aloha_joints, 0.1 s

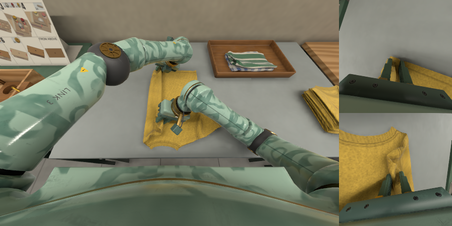R joints 40 18 -54 123 84 -108 -72, 354 34 827, 0 54 -84, 0 84 54, 22. L joints 95 -14 -120 37 100 -95 88, 662 53 825, 39 48 -79, 9 -87 -49, 20. Torso joints 256. Base. Head 0 63. Camera 164 0 1270, 45 0 -89, 0 -100 0
[1.651, -0.250, -2.090, 0.643, 1.737, -1.652, 1.538, 0.18, 0.701, 0.321, -0.947, 2.148, 1.473, -1.883, -1.250, 0.20, 0.256, 0.000, 0.000, 0.000, -0.001, 1.099]

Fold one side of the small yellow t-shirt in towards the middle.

[1.648, -0.256, -2.089, 0.636, 1.739, -1.652, 1.537, 0.21, 0.726, 0.318, -0.965, 2.146, 1.490, -1.912, -1.213, 0.23, 0.256, 0.000, 0.000, 0.000, -0.001, 1.098]
